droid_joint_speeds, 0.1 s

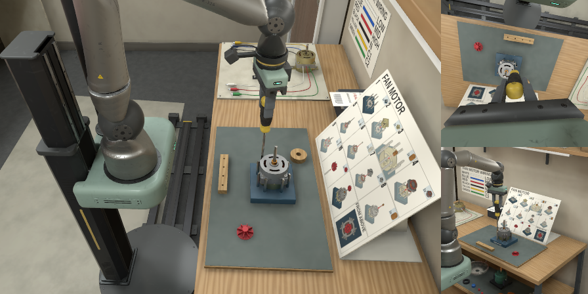R joints -17 -3 -19 114 -1 70 164, 408 -21 263, -1 0 -100, -24 97 0, 31. Torso joints 470. Base. Camera 342 -717 802, -5 72 -69, 100 5 -2

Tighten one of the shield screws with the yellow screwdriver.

[-0.01, 0.03, -0.01, -0.03, -0.03, 0.03, -1.03, 0.80, 0.000, 0.000, 0.000, 0.00]
